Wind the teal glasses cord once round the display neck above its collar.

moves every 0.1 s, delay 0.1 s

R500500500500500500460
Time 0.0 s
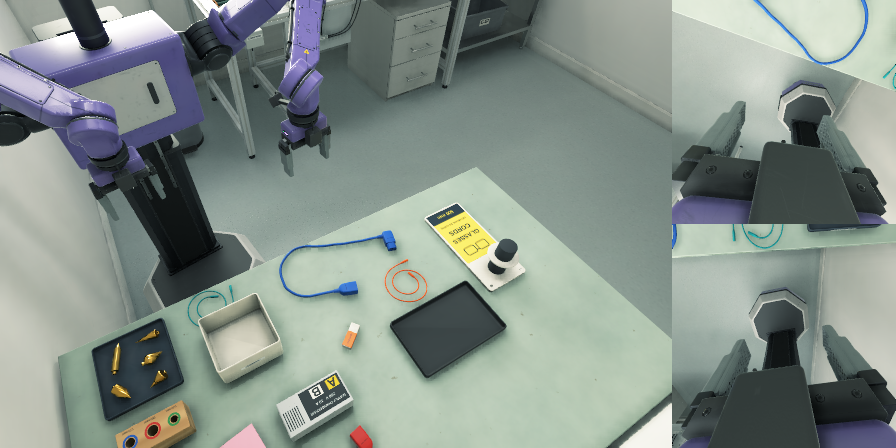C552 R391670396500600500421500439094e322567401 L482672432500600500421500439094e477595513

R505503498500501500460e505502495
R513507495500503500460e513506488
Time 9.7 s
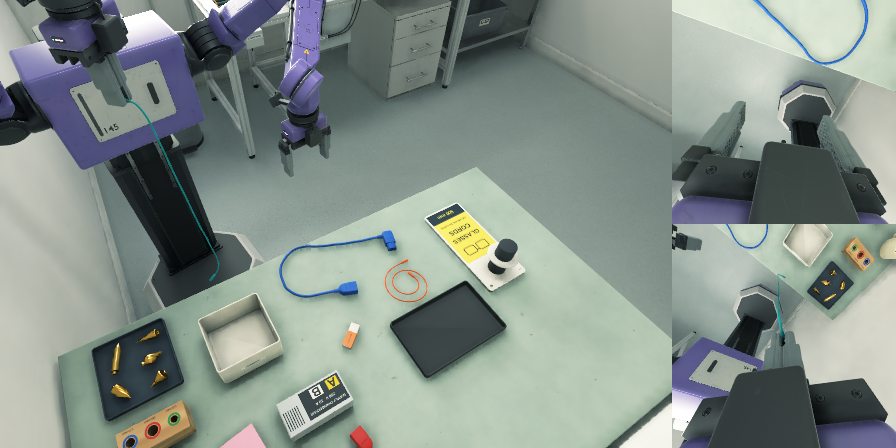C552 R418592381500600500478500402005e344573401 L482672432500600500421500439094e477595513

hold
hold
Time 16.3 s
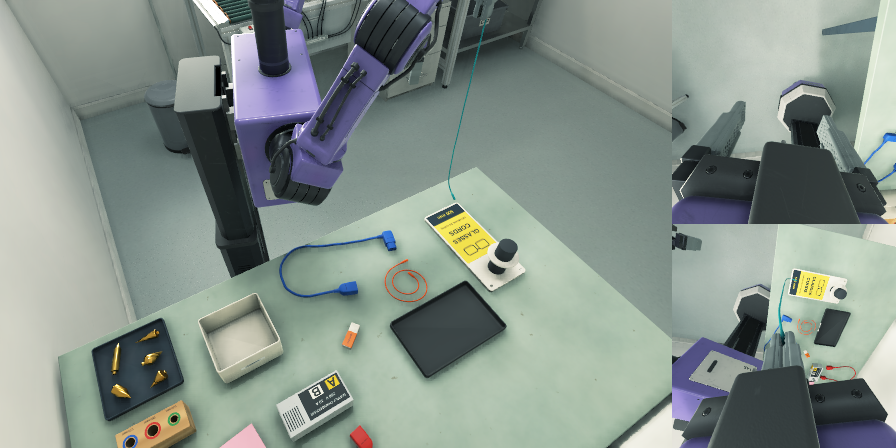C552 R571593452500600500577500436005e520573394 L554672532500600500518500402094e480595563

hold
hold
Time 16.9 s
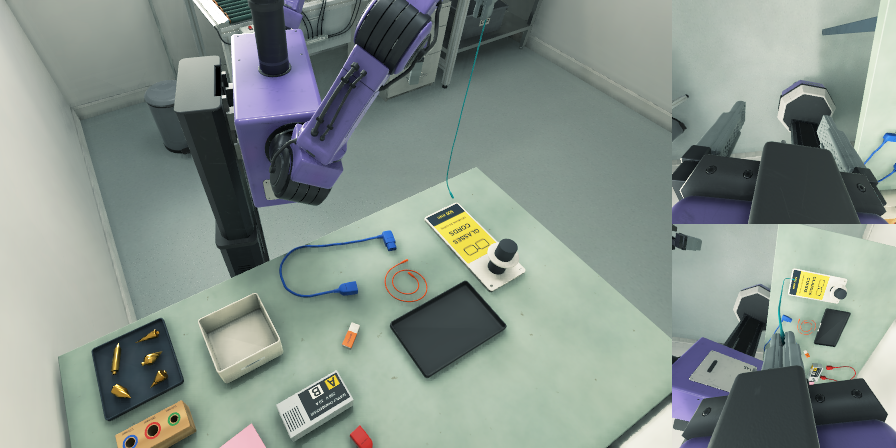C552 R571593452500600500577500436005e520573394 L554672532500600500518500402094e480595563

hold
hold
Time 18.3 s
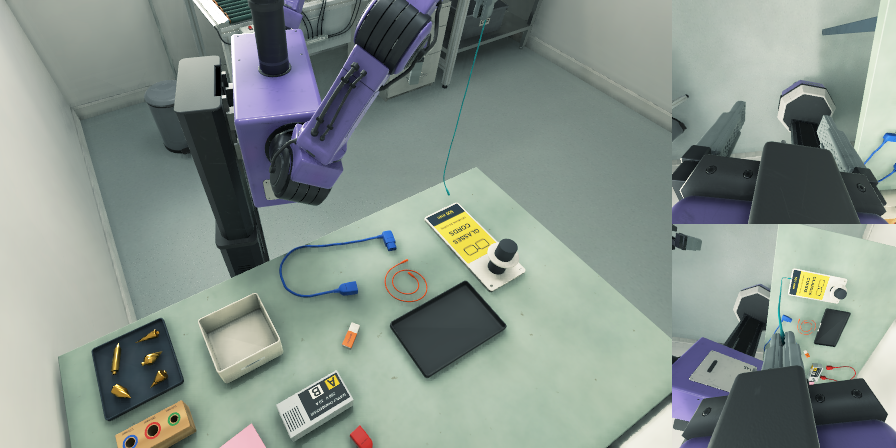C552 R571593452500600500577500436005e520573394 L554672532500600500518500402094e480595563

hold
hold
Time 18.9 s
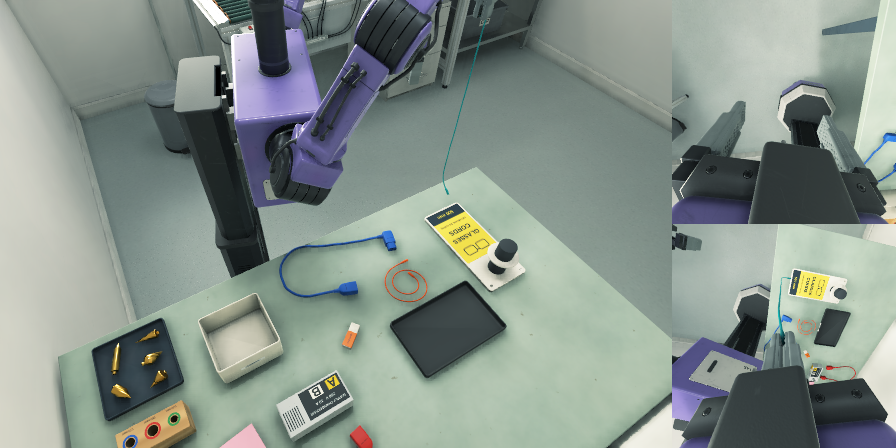C552 R571593452500600500577500436005e520573394 L554672532500600500518500402094e480595563

hold
hold
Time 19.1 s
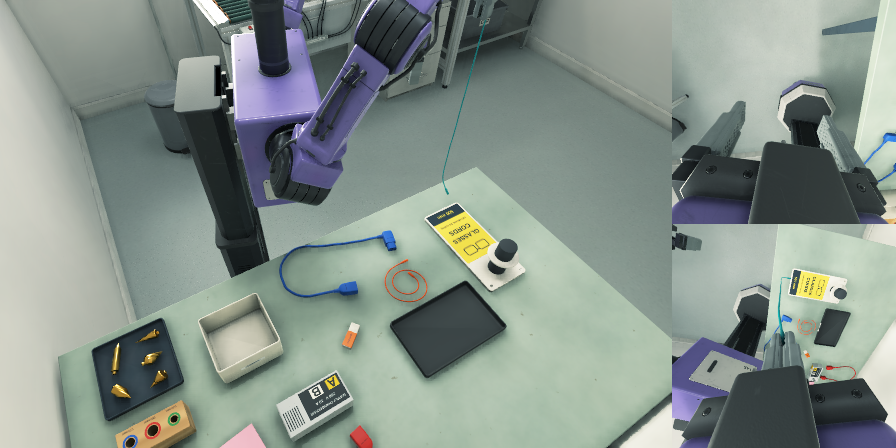C552 R571593452500600500577500436005e520573394 L554672532500600500518500402094e480595563

hold
R500512500500497500500
R500526500500494500500
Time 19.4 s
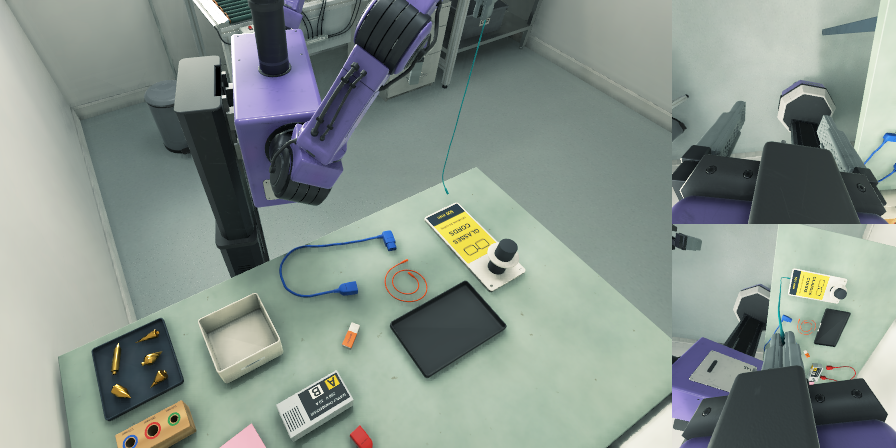C552 R571593452500600500577500436005e520573394 L554672532500600500518500402094e480595563

R501547499500489500500
R502564497500486500500e515507465
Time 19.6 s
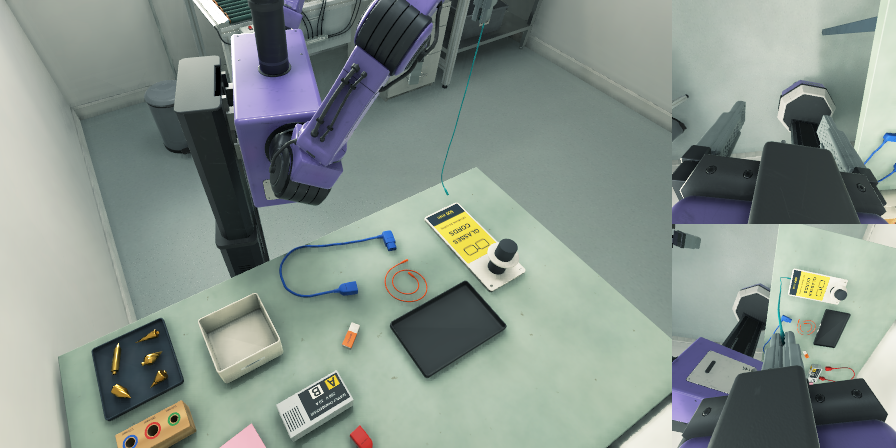C552 R570597452500600499579500439005e521573390 L554672532500600500518500402094e480595563

R503576495500483500500e521513463
R504582494501482500500e525518465
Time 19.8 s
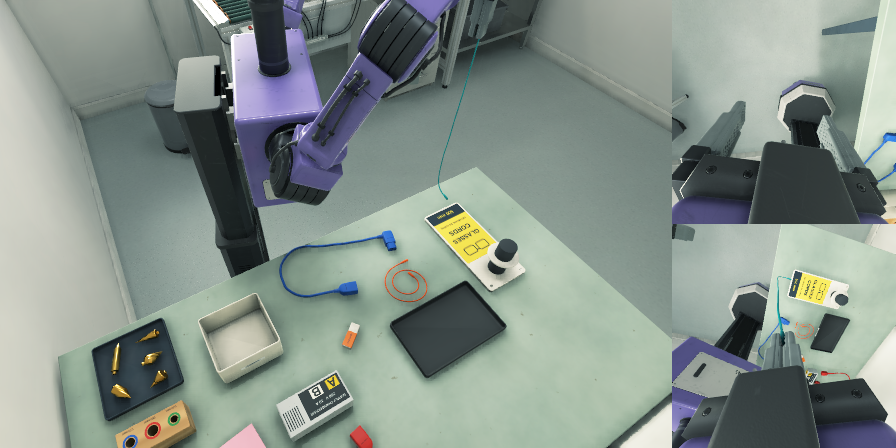C552 R571605452500600499583499444005e522573387 L554672532500600500518500402094e480595563

R506583492501481500500e527522468
R507584490501481500500e528526472
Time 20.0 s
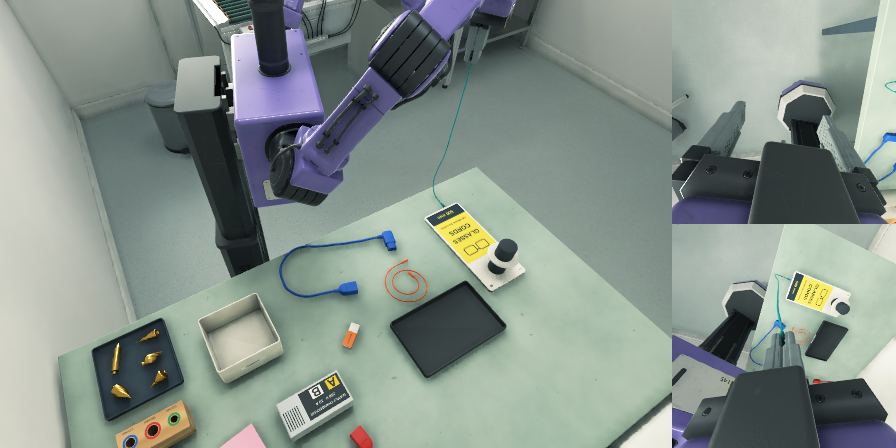C552 R571618451500600499588500452005e526576382 L554672532500600500518500402094e480595563

R510583487500482500500e528529475
R512582483500483500500e527532476
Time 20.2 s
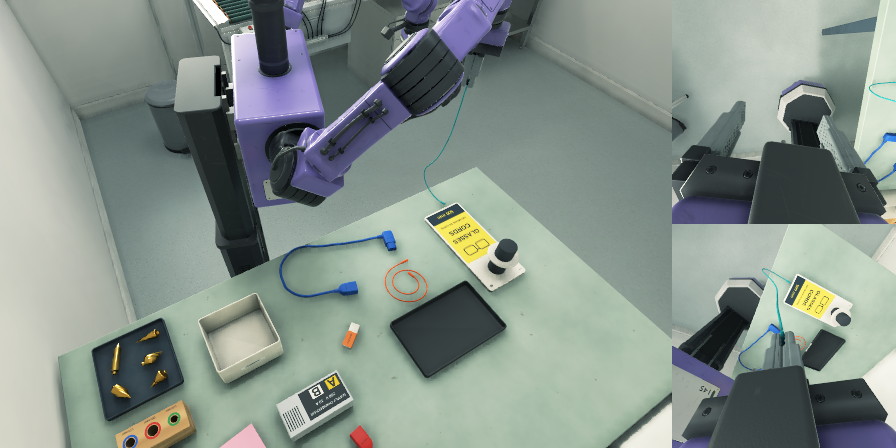C552 R573632449500600500593500462005e531580377 L554672532500600500518500402094e480595563

R515580478500483500500e526534476
R517579473501484500500e524536475
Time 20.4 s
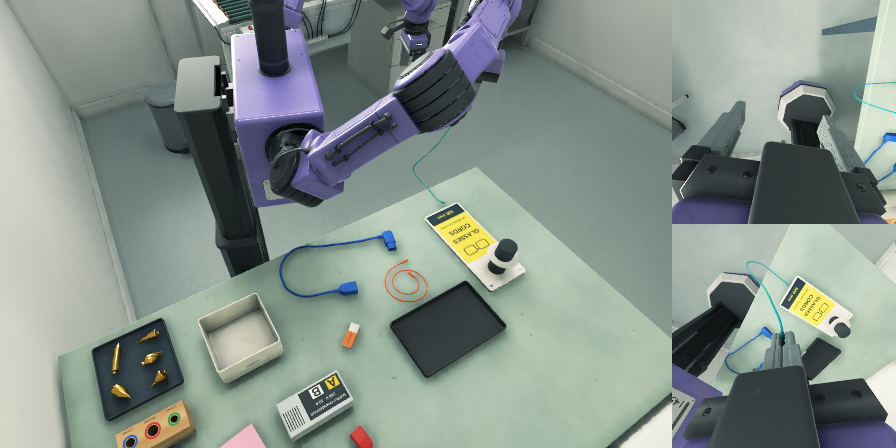C552 R574645447500600500596500471005e535585373 L554672532500600500518500402094e480595563

R520576468501484500500e521538473
R523572462500485500500e518539472
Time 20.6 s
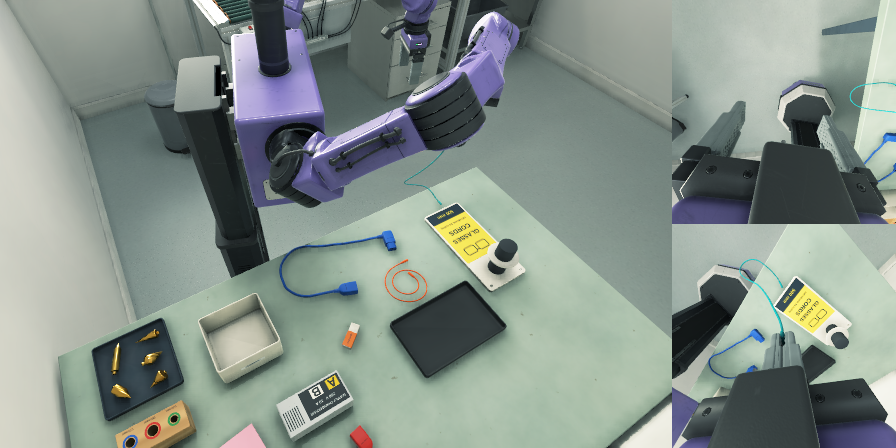C552 R577658443500600500598500481005e539590369 L554672532500600500518500402094e480595563

R526566454500486499500e513539469
R527560448500486499500e508539465
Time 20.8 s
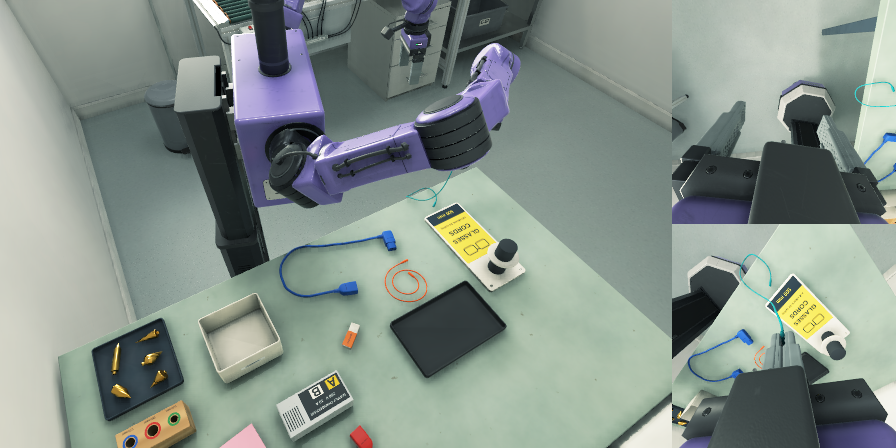C552 R582673436499600500600501491005e544600362 L554672532500600500518500402094e480595563

R528552440500487499500
R528545435500488500500
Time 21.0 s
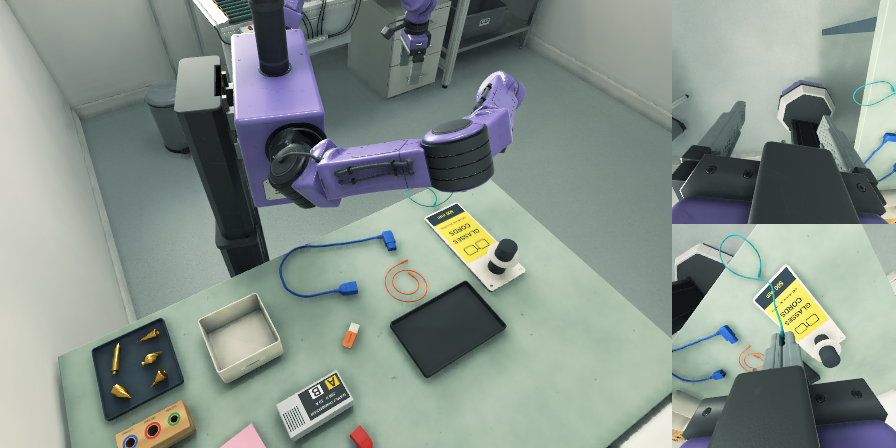C552 R585681430500600500600500497005e544603360 L554672532500600500518500402094e480595563

R526537431500490500500
R522531430500491500500e487528461
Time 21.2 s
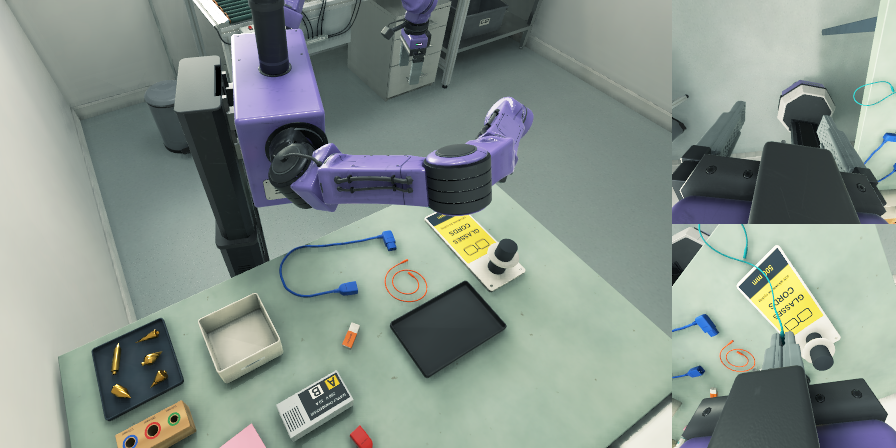C552 R590688420500600501600500505005e544609353 L554672532500600500518500402094e480595563

R517524434500492499500
R512519440499492499500
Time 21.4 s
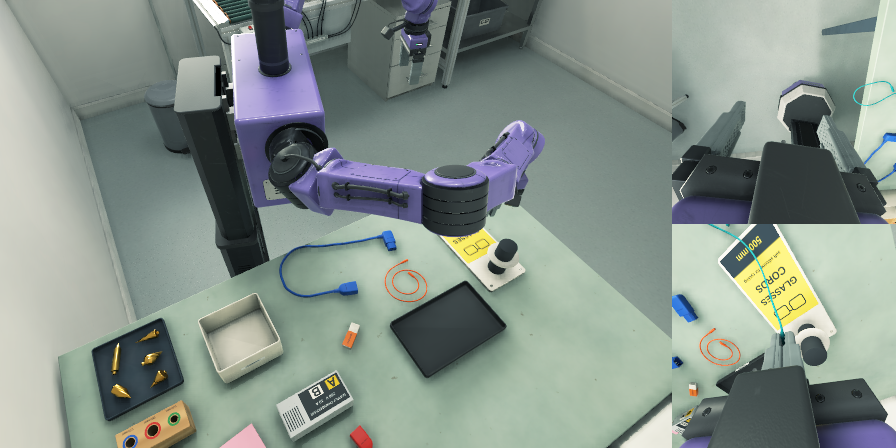C552 R595695405499600501599500511005e541615344 L554672532500600500518500402094e480595563

R509515446499488499500
R509512452499482500500
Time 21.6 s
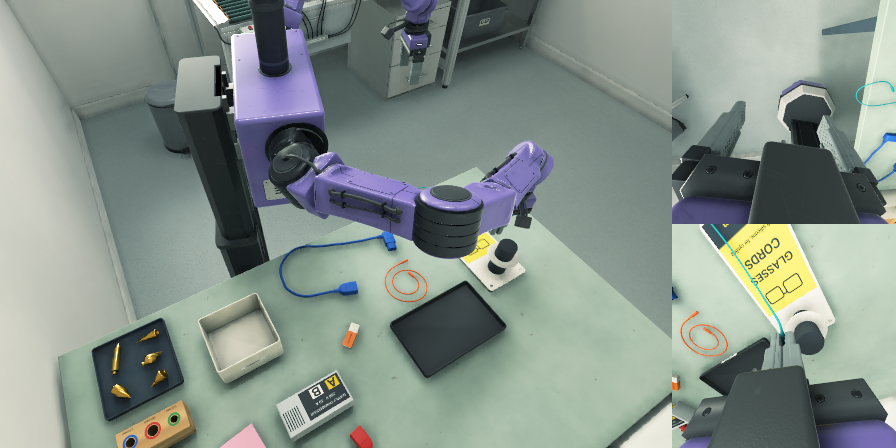C552 R596697398500600501599500514005e540617341 L554672531500600500518500402094e480595563

R515511459500475500500
R523511466500468500500
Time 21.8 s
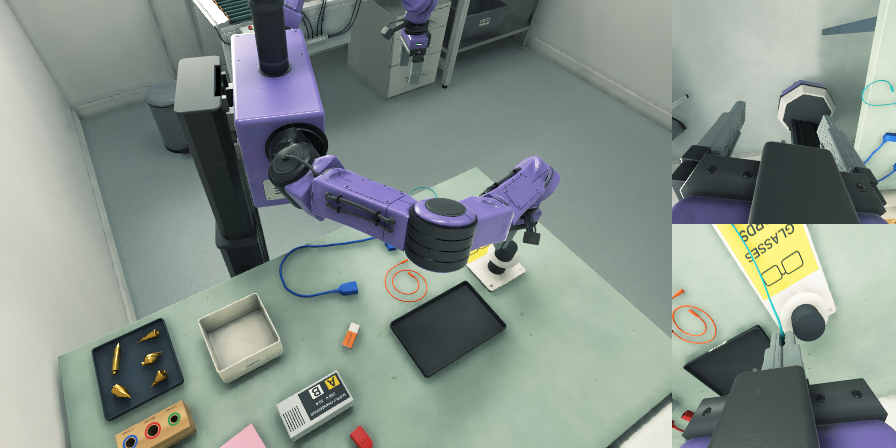C552 R597700390500600501597500523005e537619337 L554672531500600500518500402094e480595563

R531512477500463500500e509516506
R535513487500458499500e516516514
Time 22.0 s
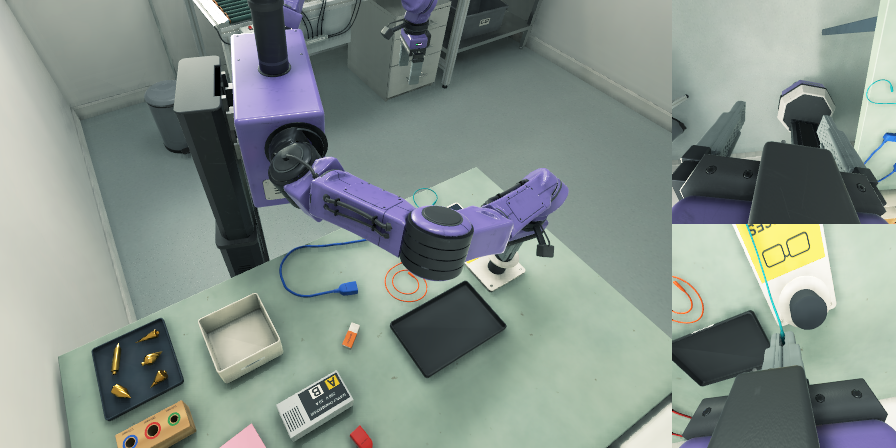C552 R600701384500600501592500538005e536621336 L554672532500600500518500402094e480595563

R537513501500457499500e522516523
R537511512500457499500e525514530
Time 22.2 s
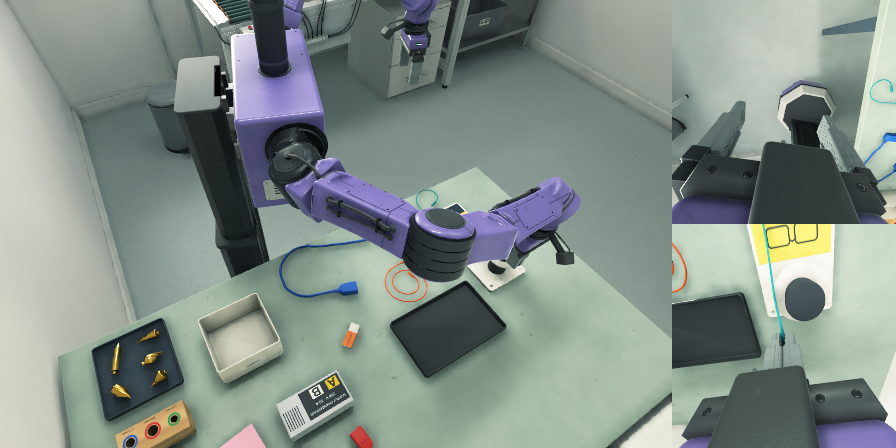C552 R606703380499600501582500558005e539624338 L554672531500600500518500402094e480595563

R534508525500461499500e526514535
R530506535500466499500
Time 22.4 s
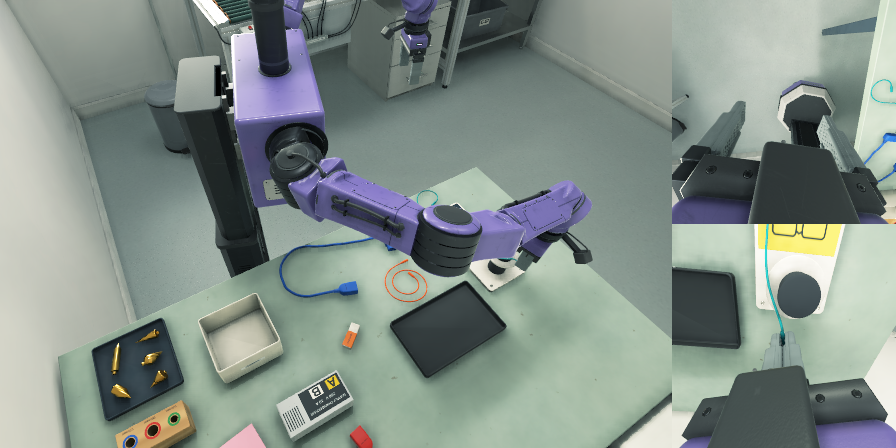C552 R612706381499600500565500576005e542626342 L554672531500600500518500402094e480595563

R520505545500473499500
R508504552500480499500
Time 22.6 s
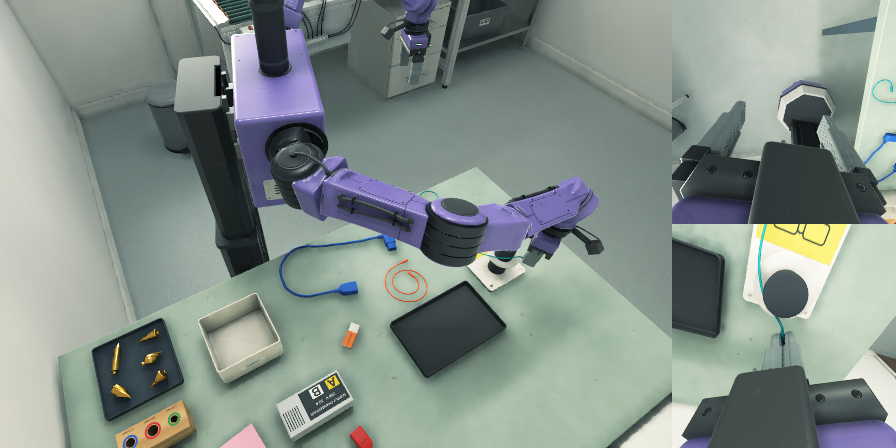C552 R617707386499600500549500587005e547628348 L554672532500600500518500402094e480595563

R491502555500486499500
R475501553500490499500
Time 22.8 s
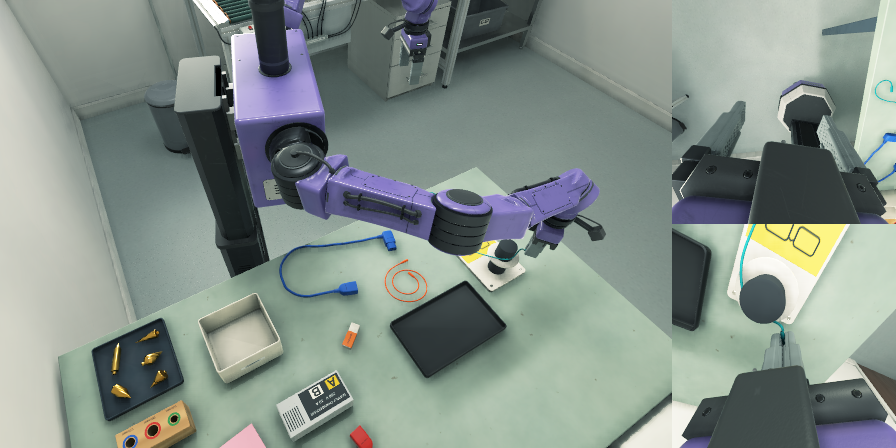C552 R620708393499600500537500593005e550629354 L554672532500600500518500402094e480595563

R457499543e496490494
R443498529501496500500e489489479
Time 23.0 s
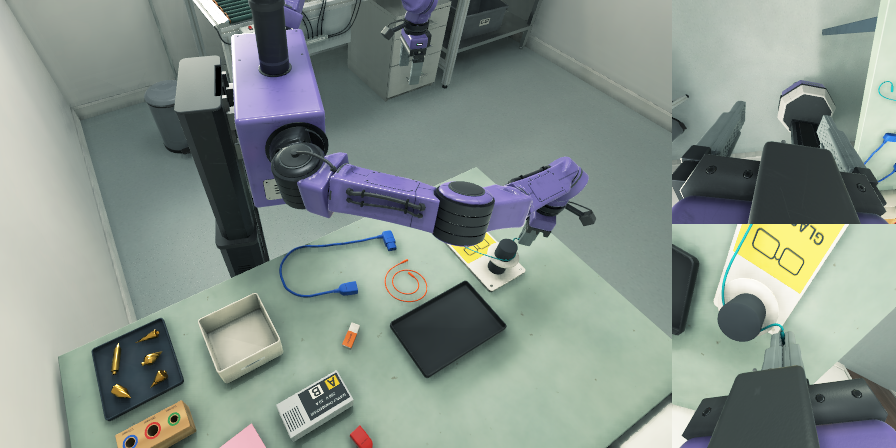C552 R617708402500600500531500595005e551628357 L554672532500600500518500402094e480595563

R435496507501497500500e480489463
R432496487e472491453
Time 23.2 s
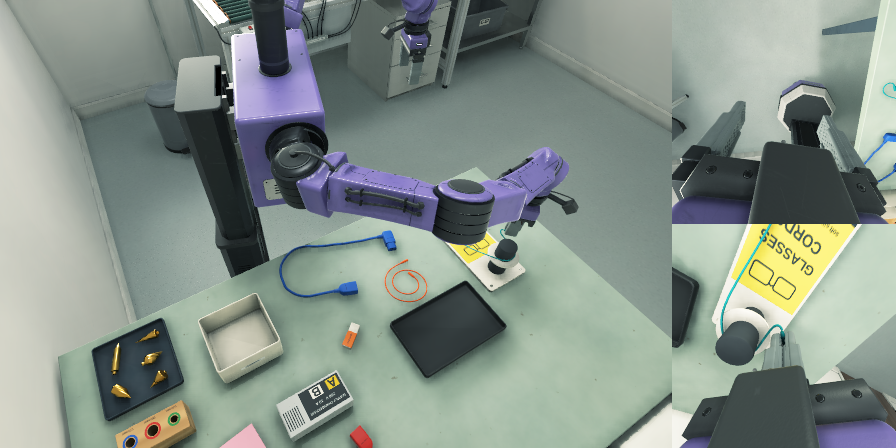C552 R609708408501600500528500596005e550626355 L554672532500600500518500402094e480595563

R437497465e463496445
R445498449500499501500e455502442
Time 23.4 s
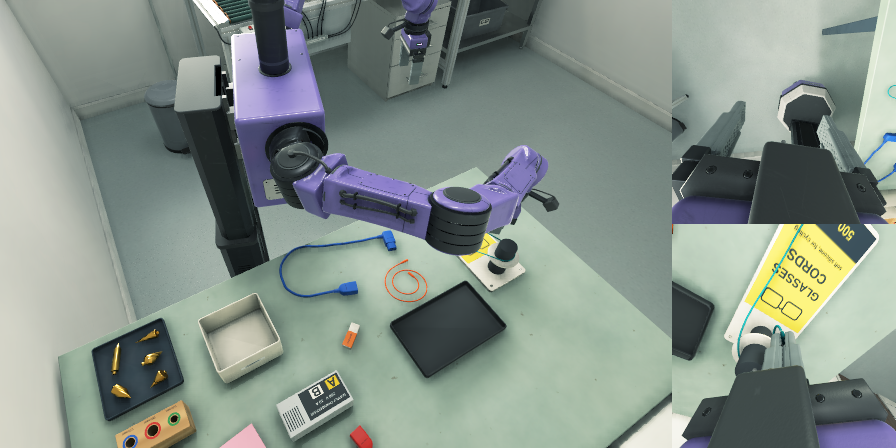C552 R596707407502600500526499596005e543624343 L554672532500600500518500402094e480595563

R459500435e448509442
R472501427500500500500
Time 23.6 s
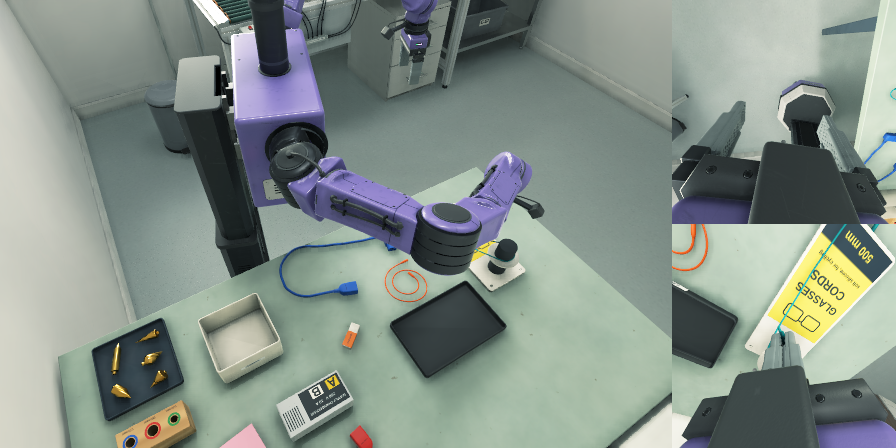C552 R589707401502600500526499597005e539624338 L554672532500600500518500402094e480595563

R489502422499500500500
R506503421499500499500
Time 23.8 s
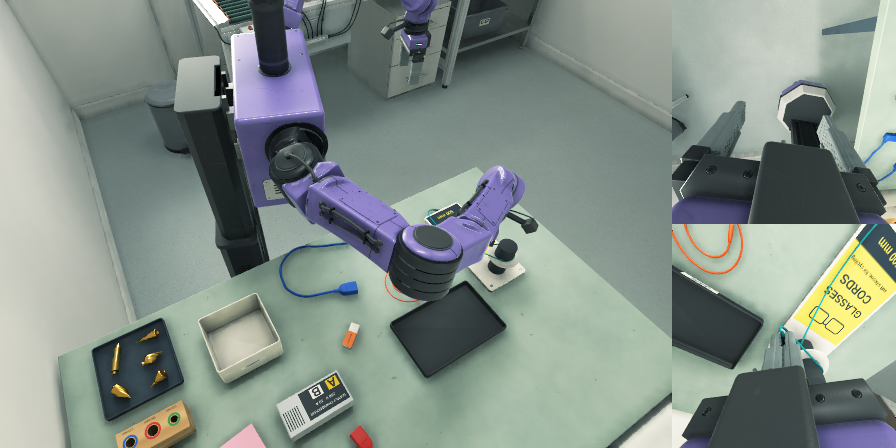C552 R583707390502600501525499597005e530626329 L554672532500600500518500402094e480595563

R525503426498500498500
R542504433
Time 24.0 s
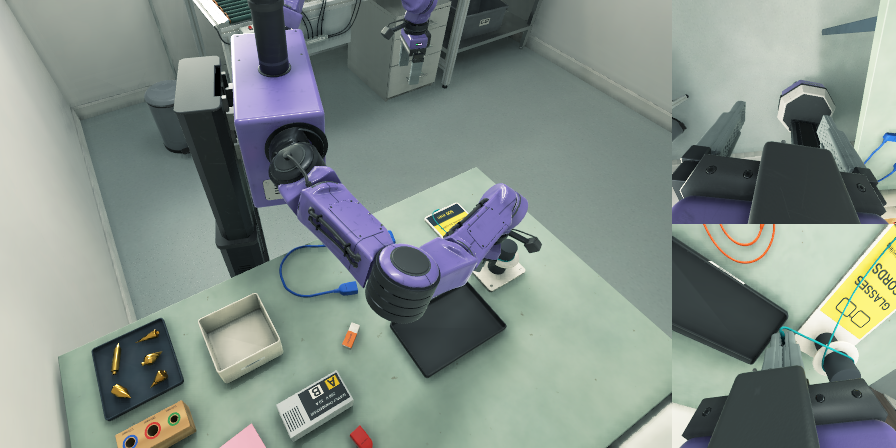C552 R583707377502600501525499597005e522629323 L554672531500600500518500402094e480595563

R557503444498501497500
R567503455498500497500
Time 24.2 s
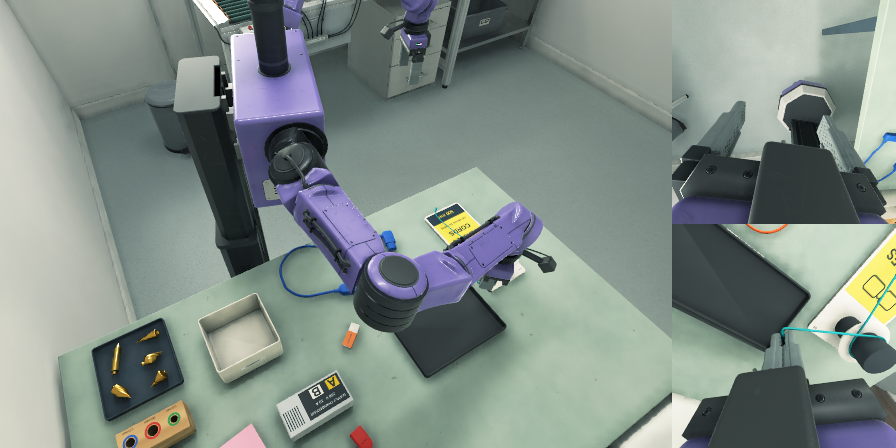C552 R588707366503600500525499597005e520630321 L554672531500600500518500402094e480595563

R573503469498500495500e541499529
R576504483498500495500e546503538
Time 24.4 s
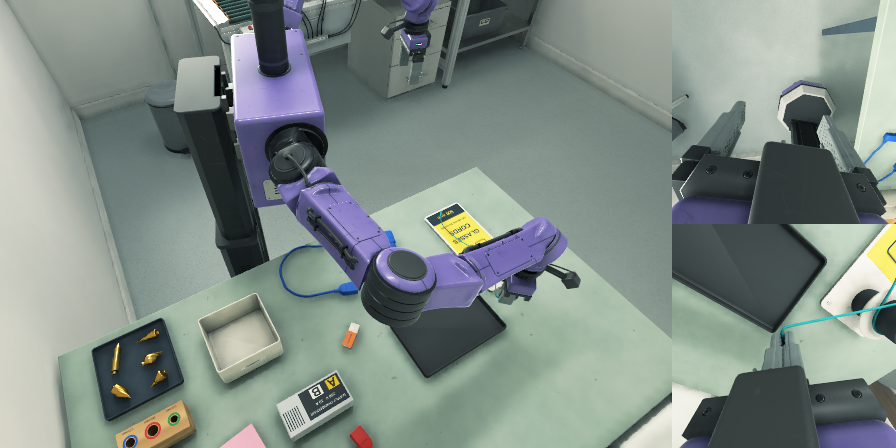C552 R601708356504600499526500597005e527629326 L554672532500600500518500402094e480595563

R575505499499500494500
R572507512499500494500
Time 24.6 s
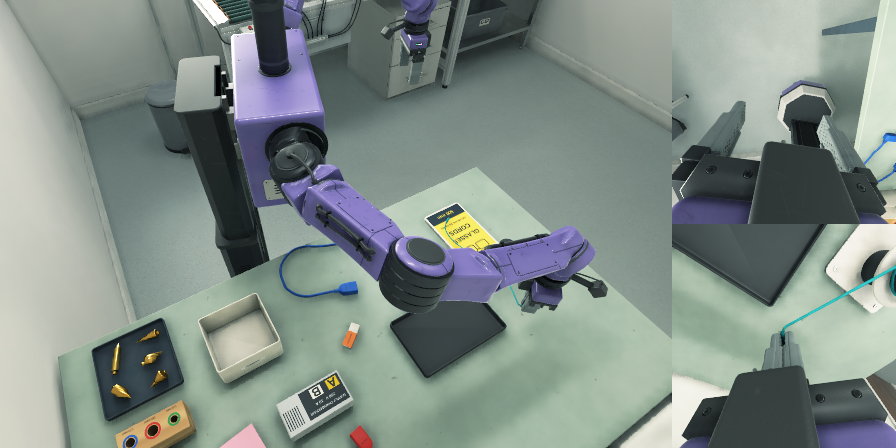C552 R611709354506600499526500597005e531629329 L554672532500600500518500402094e480595563

R564511525500500493500
R553517534500500494500
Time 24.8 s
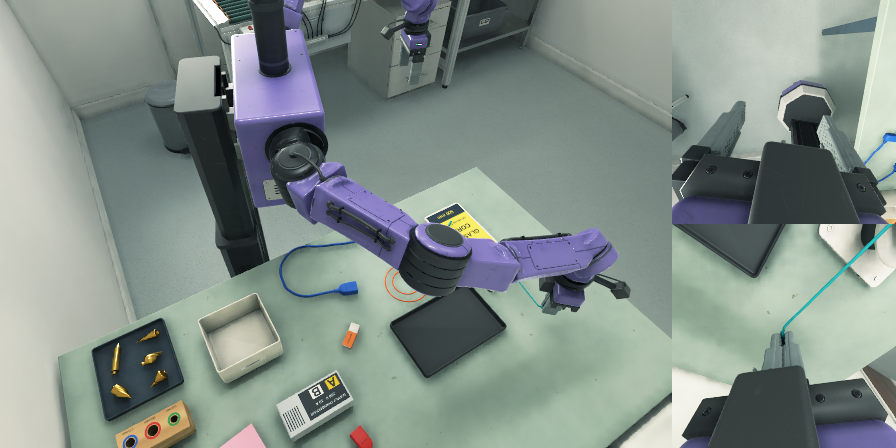C552 R625710356509600498525499597005e543632342 L554672531500600500518500402094e480595563

R537526540500500495500
R522534541500500496500
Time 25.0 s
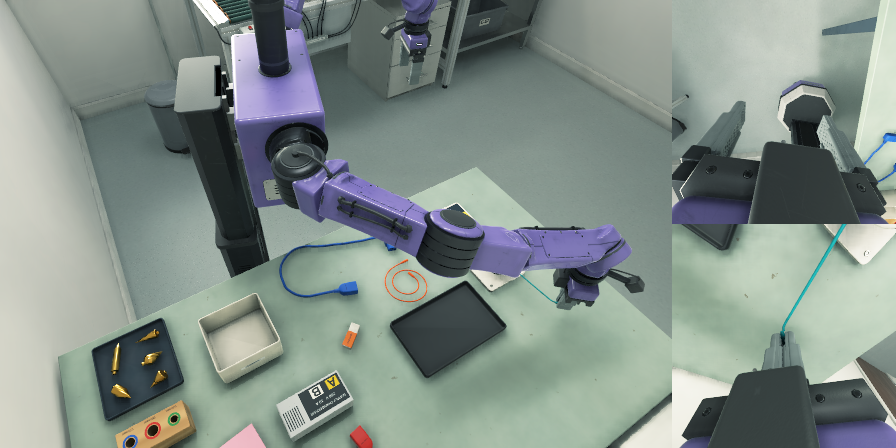C552 R633713361512599498525498597005e548635351 L554672532500600500518500402094e480595563

R506538538
R495537533501500499500
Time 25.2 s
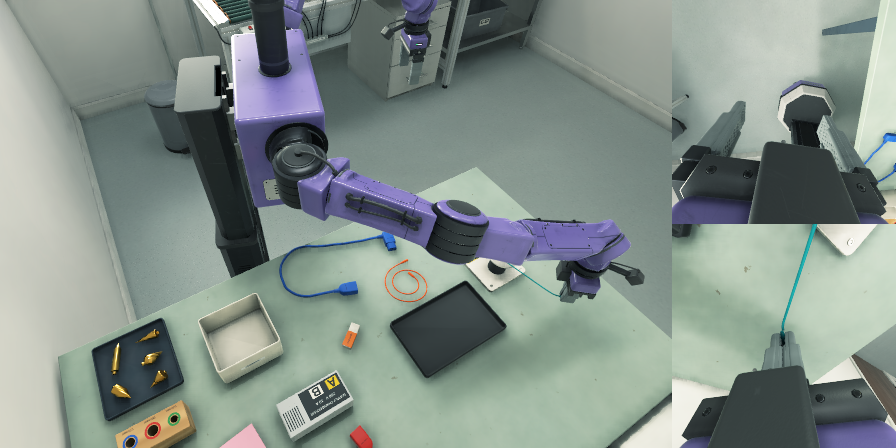C552 R636717366513599498525498597005e550637354 L554672532500600500518500402094e480595563

R489530526501500501500
R488523519501500503500
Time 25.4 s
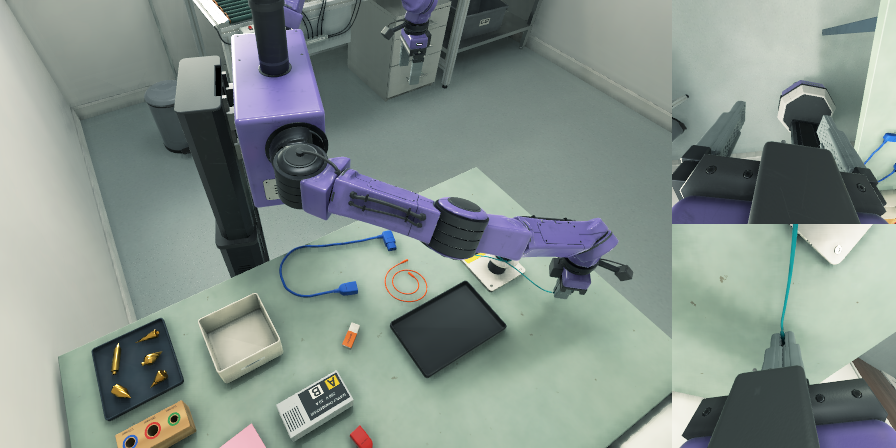C552 R636723372514599498525498597005e551639357 L554672532500600500518500402094e480595563

R490516512501500504500
R493511508501500504500
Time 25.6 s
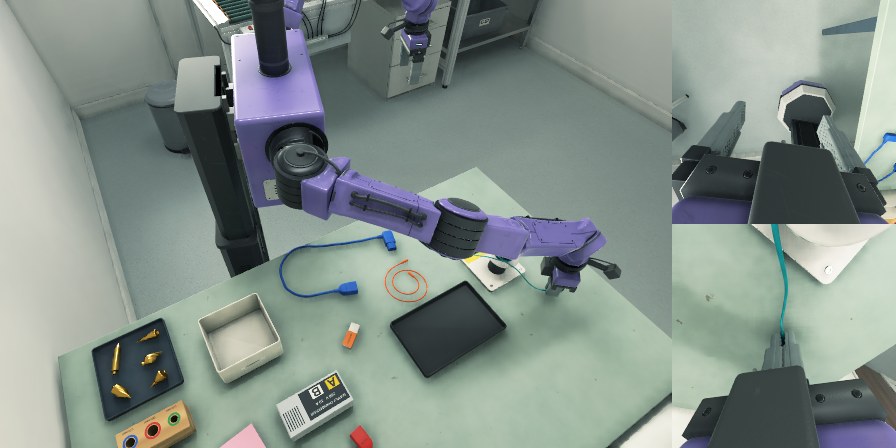C552 R634727375513599499525498597005e552641358 L554672532500600500518500402094e480595563

R496506505
hold
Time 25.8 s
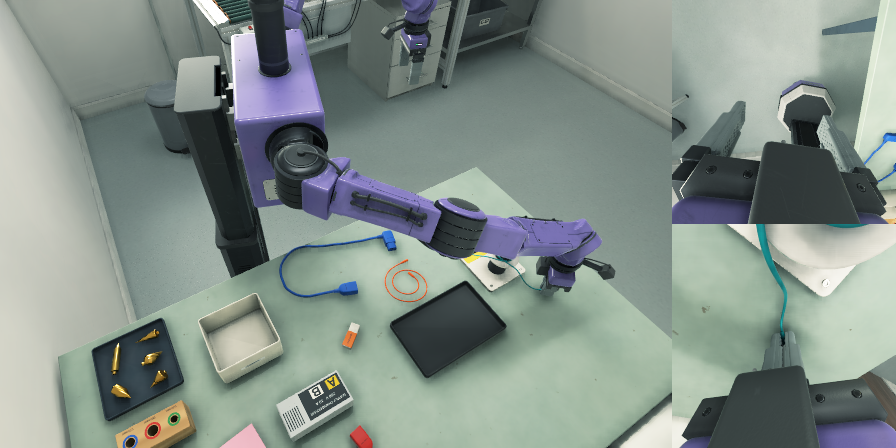C552 R633730377510599500525498597005e552642360 L554672532500600500518500402094e480595563

hold
hold
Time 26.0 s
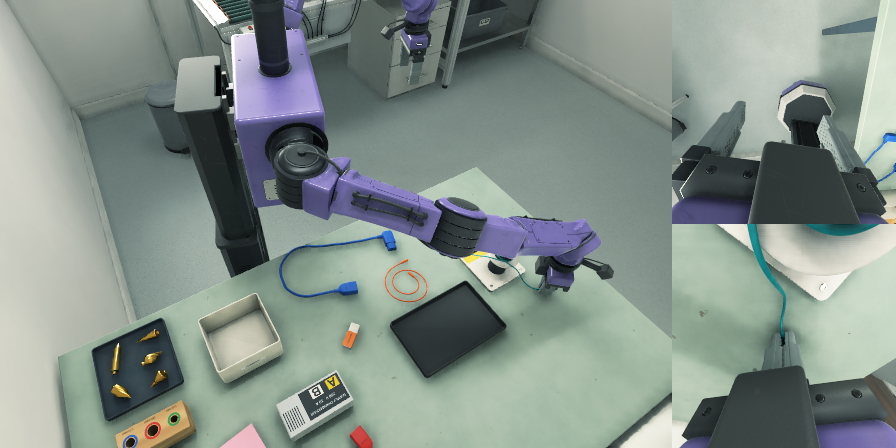C552 R633730378510600500525498597005e552642360 L554672532500600500518500402094e480595563

hold
hold
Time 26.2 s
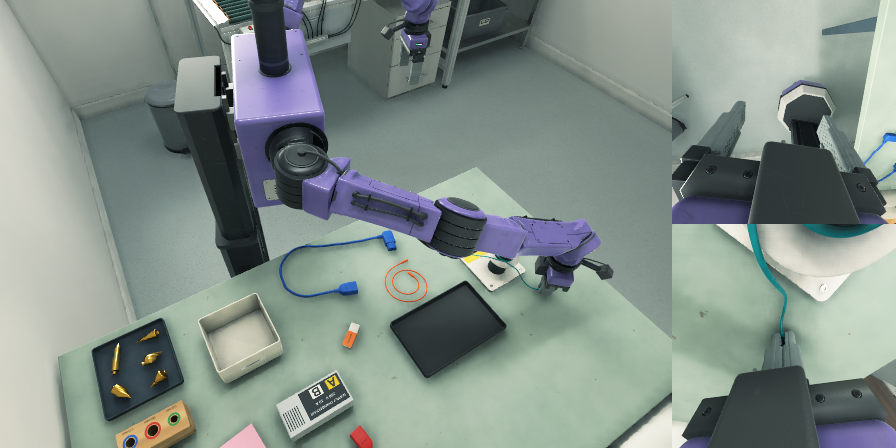C552 R633730378510600500525498597005e552642360 L554672532500600500518500402094e480595563

hold
hold
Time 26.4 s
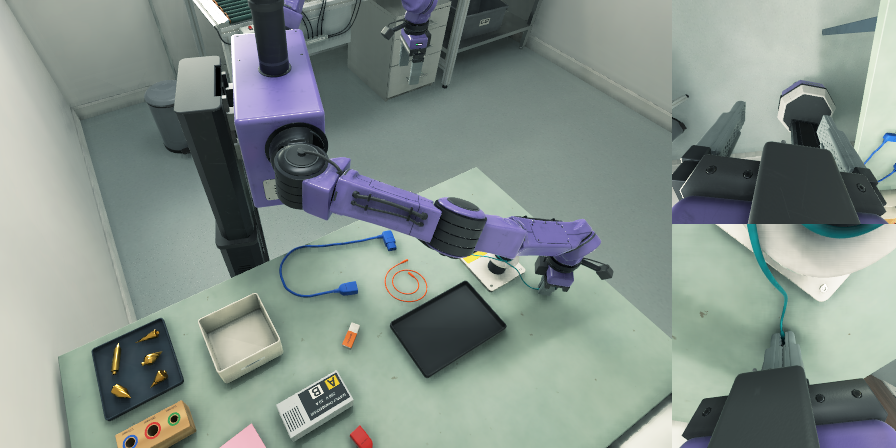C552 R633730378510600500525498597005e552642360 L554672532500600500518500402094e480595563

hold
hold
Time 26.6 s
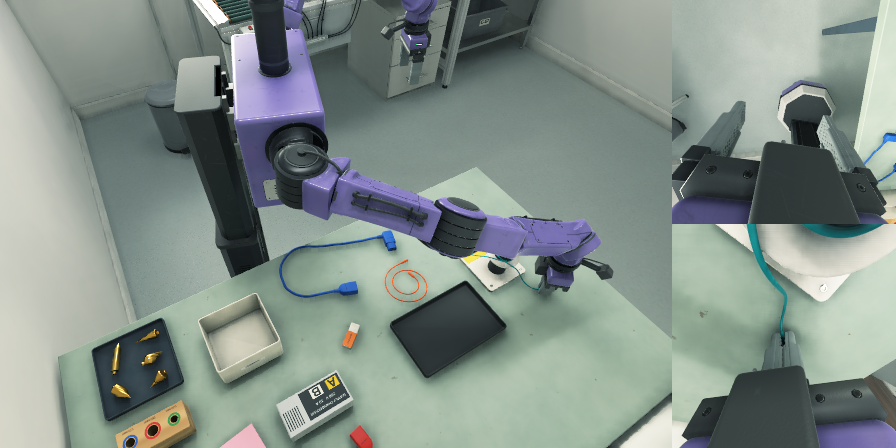C552 R633730378510600500525498597005e552642360 L554672532500600500518500402094e480595563

hold
R500500500500500500525
